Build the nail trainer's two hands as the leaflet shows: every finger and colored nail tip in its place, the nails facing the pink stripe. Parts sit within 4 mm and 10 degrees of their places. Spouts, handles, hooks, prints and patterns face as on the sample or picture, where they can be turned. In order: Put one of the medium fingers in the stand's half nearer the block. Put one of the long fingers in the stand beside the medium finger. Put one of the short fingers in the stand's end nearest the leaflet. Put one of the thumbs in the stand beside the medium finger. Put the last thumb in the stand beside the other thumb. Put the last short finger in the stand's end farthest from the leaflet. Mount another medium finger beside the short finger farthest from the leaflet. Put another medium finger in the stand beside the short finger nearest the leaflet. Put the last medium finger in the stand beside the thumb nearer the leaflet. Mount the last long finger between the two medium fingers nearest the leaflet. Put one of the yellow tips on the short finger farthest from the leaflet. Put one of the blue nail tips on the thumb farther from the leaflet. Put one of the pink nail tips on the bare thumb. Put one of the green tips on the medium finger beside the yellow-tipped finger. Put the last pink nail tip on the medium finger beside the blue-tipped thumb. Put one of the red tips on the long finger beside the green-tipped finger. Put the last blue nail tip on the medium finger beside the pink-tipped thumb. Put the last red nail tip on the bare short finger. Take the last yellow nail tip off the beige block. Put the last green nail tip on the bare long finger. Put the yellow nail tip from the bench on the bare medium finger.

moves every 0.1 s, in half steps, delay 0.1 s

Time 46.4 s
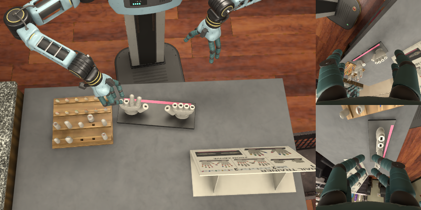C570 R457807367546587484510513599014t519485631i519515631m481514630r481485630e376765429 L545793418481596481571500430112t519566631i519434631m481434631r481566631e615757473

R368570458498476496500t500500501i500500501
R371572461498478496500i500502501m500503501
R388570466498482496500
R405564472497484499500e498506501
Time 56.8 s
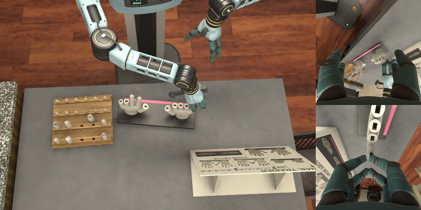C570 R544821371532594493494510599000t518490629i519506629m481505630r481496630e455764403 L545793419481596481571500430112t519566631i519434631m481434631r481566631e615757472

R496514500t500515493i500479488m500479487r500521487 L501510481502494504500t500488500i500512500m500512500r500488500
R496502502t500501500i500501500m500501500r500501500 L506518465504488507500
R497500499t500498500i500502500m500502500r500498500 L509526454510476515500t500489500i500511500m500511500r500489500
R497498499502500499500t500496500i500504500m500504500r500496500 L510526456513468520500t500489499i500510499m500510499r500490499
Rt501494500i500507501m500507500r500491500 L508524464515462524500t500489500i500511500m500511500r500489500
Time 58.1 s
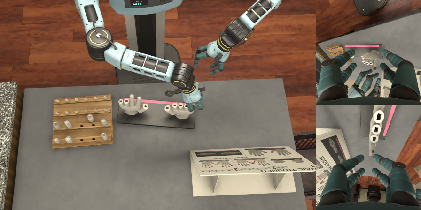C570 R536813368532594493495509599018t518484631i519517631m481516631r481484631e444760401 L548803403458590489589539479053t519534631i519466631m481466631r481534631e615763471

R341494464501498493500 L505524472524462523500t500501500i500498500m500498500r500502500
R338502463501498493500 L506522474526464522500e495504487
R337506464501496493500 L506522474528464521500
R338510466501496493500 L506524474528464521500
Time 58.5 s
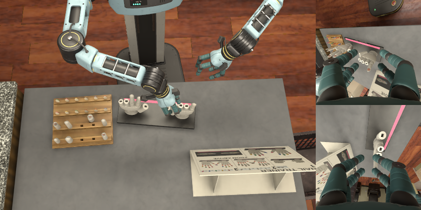C570 R512811362537593493494510599017t518484631i519517631m481516631r481484631e420761401 L549807398448585492585552504052t519534631i519466631m481466631r481534631e615764469

R337514464499496494500 L505524472529464520500
R337518464499496494500 L505524472529466520500
R337518464499496494500 L505524472530466522500
R338520466501498493500 L503524473532468521500
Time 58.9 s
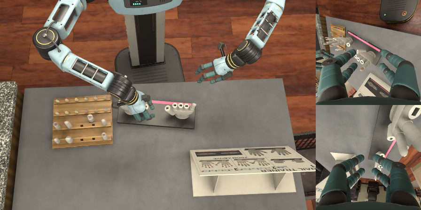C570 R486814357541591493492511599017t518484631i519517631m481516631r481484631e400764408 L550811394440580496576559529054t519535631i519465631m481465631r481535631e614766466

R339520465501498493500 L504524475532468521500
R339522465498498492500 L504524475534468520500
R341524464498498492500 L506524474534468520500
R342526466498498492500 L503526473536470519500
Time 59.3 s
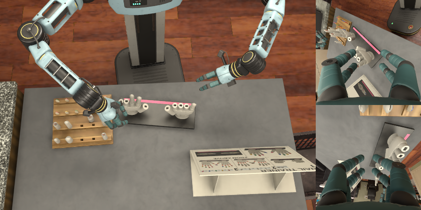C570 R460817351545589493491512599017t518484631i519517631m481516631r481484631e387768416 L550815389431573498561559553054t519535631i519465631m481465631r481535631e612768462

R342528466499498494500e466508530 L503524473536472519500
R343530467499496494500 L503526473537472518500e484510466
R347530465499498494500 L503524473537472518500e482510462
R361532471497498495500 L503524473539474517500e479512461
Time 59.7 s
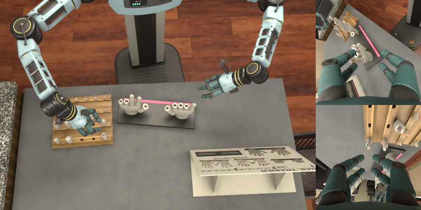C570 R435821345549587494490513599017t518484631i519517631m481516631r481484631e382769422 L551819385424565501545551573054t519535631i519465631m481465631r481535631e610770457

R381530474 L504524475539474517500
R411530483 L504526475540476519500
R436524487 L504526475540476519500e473540467
R462520493 L502526474542478518500e466550464
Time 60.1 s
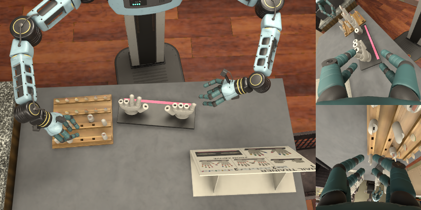C570 R416827341551586493490514598017t518484631i519517631m481516631r481484631e382771421 L551823380418556504529537588054t519535631i519465631m481465631r481535631e606774451

R480512497 L500528475541478516500e465554465
R493508499 L499530473543480515500e456558465
L498532471543480515500e448556455
R501500502500500500500 L494534472537484514500e441554455
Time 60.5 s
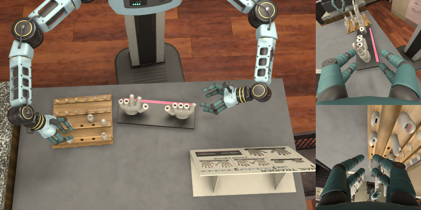C570 R412829340551586493490514598017t518484631i519517631m481516631r481484631e383772421 L551827375412548506516517597054t519535631i519465631m481465631r481535631e600783446

L489536472529486511500e440546453
L485530481518492508500
L485522490
R500498504
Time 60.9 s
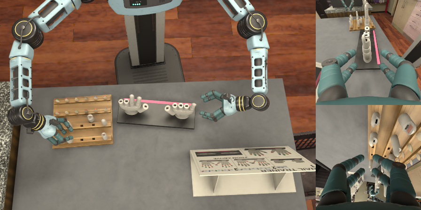C570 R412829340551586493490514599017t518484631i519517631m481516631r481484631e383772420 L549832371409541508509501600054t519535631i519465631m481465631r481535631e592789440

L496504502502498499500
L499500503
hold
hold
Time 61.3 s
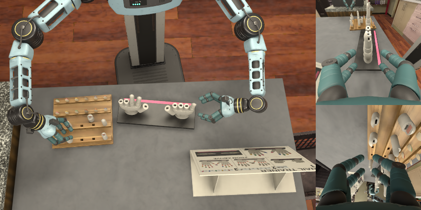C570 R412829340551586493490514599017t518484631i519517631m481516631r481484631e383772421 L548834370409541507508500600054t519535631i519465631m481465631r481535631e591789440

hold
hold
R502498504
R505498504
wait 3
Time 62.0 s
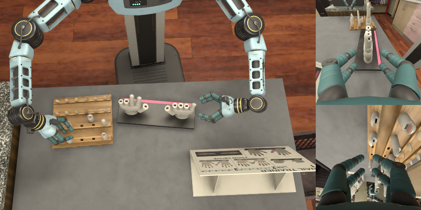C570 R413829340551586493490514599017t518484631i519517631m481516631r481484631e383772421 L548834370409541507508500600054t519535631i519465631m481465631r481535631e592789440

hold
R504514503500502500500
R504532503500504500500
R504548503
R502554504
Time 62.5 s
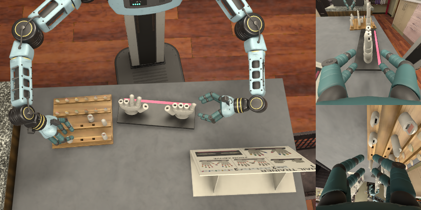C570 R413832340551586493491514599017t518484631i519517631m481516631r481484631e383773421 L548833370409541507508500600054t519535631i519465631m481465631r481535631e592789440

R501548502
R501538502t500505500i500495500m500496500r500504500
R501524502
Rt500505500i500495500
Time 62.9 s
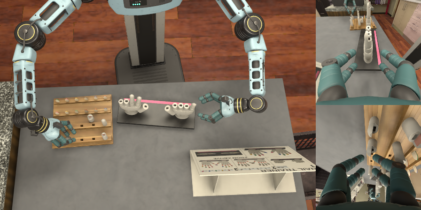C570 R413840340551586492492514599013t518486631i519515631m481515631r481485631e385776420 L548834370409541507508500600054t519535631i519465631m481465631r481535631e592789440

Rt500505500i500495500m500496500r500504500
Rt500505500i500495500m500496500r500504500
Rt501500500i500500499
Ri500500499m500496500r500504500
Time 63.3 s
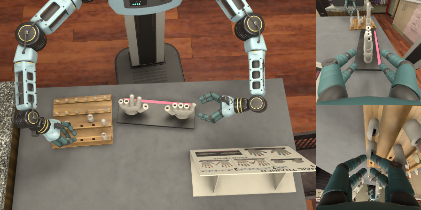C570 R413841340551586492492514599006t518490632i519512632m481510631r481489631e385776420 L549833370409541507508500600054t519535631i519465631m481465631r481535631e592789440

Rt500499499m500496500r500504500
Rr500504501
R502490504t500501500r500502500
R502478504t500511496i500485494m500486493r500514493
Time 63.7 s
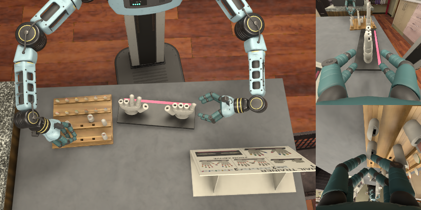C570 R413841340551586492492514599007t519489631i519512631m481507631r481493631e385776420 L548834370409541507508500600054t519535631i519465631m481465631r481535631e592789440

R500460504t500518492i500475487m500476486r500523485
R502448504t500513494i500480490m500481489r500519489
R501442502t500508496i500487493
R501446502t500509496i500486493m500480489r500519489
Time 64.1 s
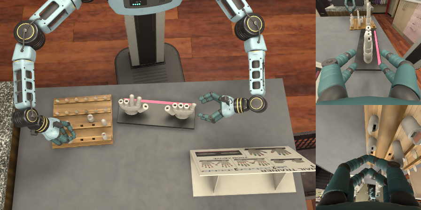C570 R413835340551586492492514599000t519496629i519504628m481505630r481495630e383774421 L548833370409541507508500600054t519535631i519465631m481465631r481535631e592789440

R501460502t500510495i500485492m500479488r500520488
Rt500512494i500483490m500478487r500521487
Rt500513493i500481489m500477486r500523486
Ri500480488m500476485r500524485
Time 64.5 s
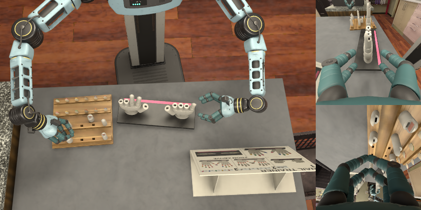C570 R413829340551586492492514599000t519495629i519505629m481505630r481495630e383772421 L548834370409541507508500600054t519535631i519465631m481465631r481535631e592789440

Rt500511494i500483491m500479488r500520488
Rt500505498i500493496m500489494r500511494
Rt500498501i500503501m500499499r500501499
Rr500501499
Rt500498500i500502500m500499499r500501499
Rt500504497i500494496m500491495r500509495
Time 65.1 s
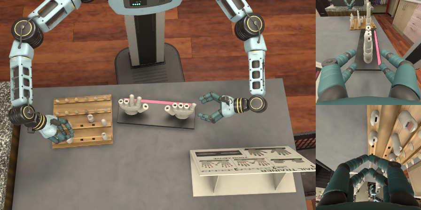C570 R413829340551586492492514599000t519494629i519507628m481506630r481494630e383772421 L548834370409541507508500600054t519535631i519465631m481465631r481535631e592789440

Rt500515491i500478486m500476484r500524484
Rt500500501i500501502m500500501r500500501
Rt500487503i500513503m500514502r500486502
Rm500515502
Rt500490501m500511501
Ri500504501r500495500
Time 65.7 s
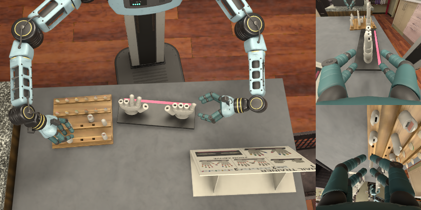C570 R413829340551586492492514599016t519484631i519516631m481516631r481484631e383772421 L548834370409541507508500600054t519535631i519465631m481465631r481535631e592789440

R500498504m500501500r500499500
Rt500501500
Ri500499500m500499500r500501500
hold
Rr500501500
Rm500499500r500501500
Ri500499500m500499500r500501500
Rr500501500
hold
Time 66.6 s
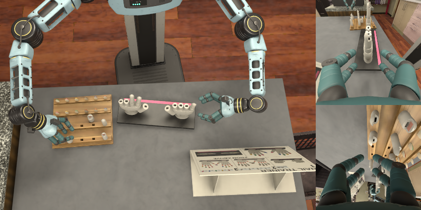C570 R413829340551586492492514599018t519483631i519517631m481517631r481483631e383772421 L548834370409541507508500600054t519535631i519465631m481465631r481535631e592789440

hold
R498506501501506502500
R498516501501512502500
R498528501
R499536503500508500500
R501542502
